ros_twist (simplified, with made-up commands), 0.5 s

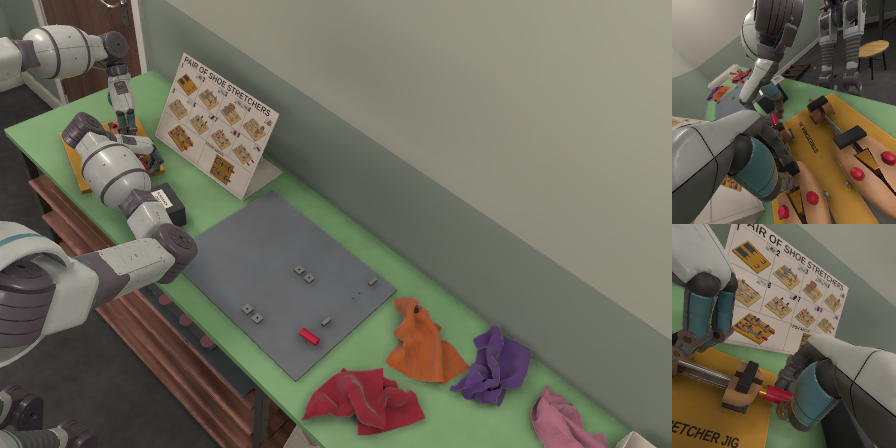R 744 145 49, 16 -4 -99, 74 -66 14, 15, tips 15 36 152, 33 70 154, 11 73 155. L 835 296 77, 1 1 -100, 52 86 2, 11, tips 21 -40 153, 33 -71 154, 9 -72 153. Base. Camera -210 -835 1303, 64 22 -74, 45 -88 13

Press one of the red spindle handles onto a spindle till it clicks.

right_twist: {linear: {x: -0.006, y: -0.011, z: 0.000}, angular: {x: 0.00, y: 0.00, z: 0.00}}
right_gripper: {position: 0.000}
right_thumb: {thumb_x: 0.000, thumb_y: 0.000, thumb_z: 0.000}
right_index: {index_x: 0.000, index_y: 0.000, index_z: 0.000}
right_middle: {middle_x: 0.000, middle_y: 0.000, middle_z: 0.000}
left_twist: {linear: {x: 0.000, y: 0.000, z: 0.000}, angular: {x: 0.00, y: 0.00, z: 0.00}}
left_gripper: {position: 0.000}
left_thumb: {thumb_x: 0.000, thumb_y: 0.000, thumb_z: 0.000}
left_index: {index_x: 0.000, index_y: 0.000, index_z: 0.000}
left_middle: {middle_x: 0.000, middle_y: 0.000, middle_z: 0.000}
cmd_vel: {linear: {x: 0.000, y: 0.000}, angular: {z: 0.000}}
